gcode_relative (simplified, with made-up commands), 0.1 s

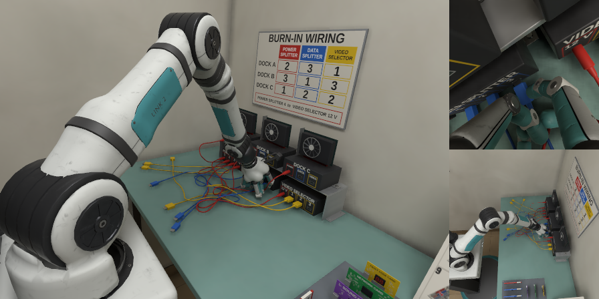R 715 270 824, 63 3 -78, -78 -4 -63, 39, tips 0 28 100, 9 5 141, 15 22 108, -16 22 108, -18 6 143. Base. Camera 51 -343 1305, 56 75 -36, 81 -58 6

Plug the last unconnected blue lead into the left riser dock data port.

G91 G1 X0.0 Y0.0 Z0.0 A0.0 B0.0 C0.0 S38.4
